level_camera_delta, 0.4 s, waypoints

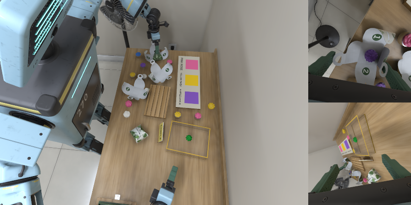R 43 748 61, 32 58 75, -21 82 -54, 100. L -21 872 888, 2 100 -8, 22 -8 -97, 110. Base. Camera 1735, -3 88 47, 100 3 0

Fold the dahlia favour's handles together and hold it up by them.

R500501500500500500500 L508518464508500501476 B500500500
